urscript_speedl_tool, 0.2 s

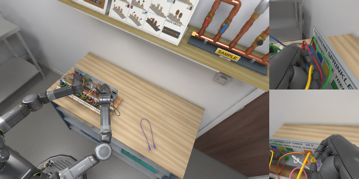R -169 1002 660, -59 72 36, 52 0 85, 2, tips 17 34 107, 18 56 109, 6 45 63, -10 43 56, -22 42 51. L -325 1101 812, 34 74 57, 86 0 -51, 0, tips 21 -37 105, 21 -50 101, 6 -45 63, -10 -43 56, -22 -42 51. Base. Camera 2035, 9 83 56, 99 -10 0

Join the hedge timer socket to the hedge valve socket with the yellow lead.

speedl(in_tool([0.000, 0.000, 0.000, 0.00, 0.00, 0.00]), a=5) # right
rq_move(255) # right
set_thumb([0.000, 0.000, 0.000]) # right
set_index([0.000, 0.000, 0.000]) # right
set_middle([0.000, 0.000, 0.000]) # right
set_ring([0.000, 0.000, 0.000]) # right
set_little([0.000, 0.000, 0.000]) # right
speedl(in_tool([0.000, 0.000, 0.000, 0.00, 0.00, 0.00]), a=5) # left
rq_move(254) # left
set_thumb([0.000, 0.000, 0.000]) # left
set_index([0.000, 0.000, 0.000]) # left
set_middle([0.000, 0.000, 0.000]) # left
set_ring([0.000, 0.000, 0.000]) # left
set_little([0.000, 0.000, 0.000]) # left
set_base([0.000, 0.000, 0.00])
